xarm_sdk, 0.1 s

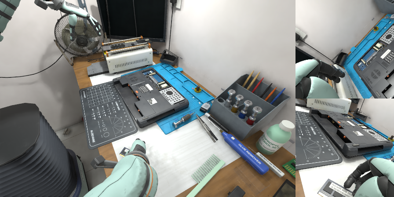R 500 -364 24, -24 36 -90, 84 55 0, 15, tips 14 19 91, 14 57 92, 5 37 57. L 522 22 274, 0 0 -100, -100 0 0, 81, tips 13 10 103, 18 -89 104, 3 -90 105. Camera 449 -592 477, 35 64 -68, 87 -49 -2
right.set_servo_cartesian([500.4, -364.4, 24.3, -179.9, -25.8, 123.2])
right.set_gripper_position(158)
right.move_thumb(14.4, 19.3, 90.7)
right.move_index(14.1, 57.3, 91.8)
right.move_middle(5.3, 36.6, 57.3)
left.set_servo_cartesian([522.4, 21.7, 273.6, 179.8, 0.2, -90.0])
left.set_gripper_position(850)
left.move_thumb(12.7, 10.3, 103.3)
left.move_index(17.8, -89.0, 104.3)
left.move_middle(3.4, -89.5, 105.2)

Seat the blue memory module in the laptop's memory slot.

right.set_servo_cartesian([517.4, -345.9, 48.0, -180.2, -26.0, 123.1])
right.set_gripper_position(121)
right.move_thumb(14.1, 21.1, 89.6)
right.move_index(14.5, 53.5, 90.4)
right.move_middle(5.3, 36.6, 57.4)
left.set_servo_cartesian([522.9, 21.6, 273.2, 179.8, 0.2, -90.0])
